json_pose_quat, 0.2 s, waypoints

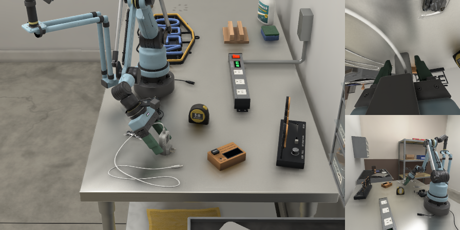R 345 -226 33, 52 31 -80, -52 85 0, 64. Camera 1464 -1047 1053, -66 51 -55, 62 78 -2
{"arm": {"position": [0.345, -0.226, 0.033], "rotation": [0.307, -0.256, 0.913, 0.085], "gripper": 0.064}}

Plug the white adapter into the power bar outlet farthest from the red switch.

{"arm": {"position": [0.346, -0.225, 0.026], "rotation": [0.386, -0.249, 0.881, 0.110]}}
